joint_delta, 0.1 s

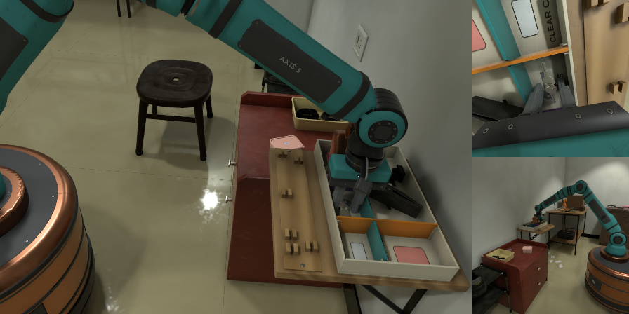R joints 5 36 82 0 61 -95, 952 -74 636, 0 0 -100, -100 0 0, 30. Base. Camera 691 -646 1209, 3 78 -63, 100 3 8

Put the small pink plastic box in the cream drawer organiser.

R500494495500511500500 B500500500
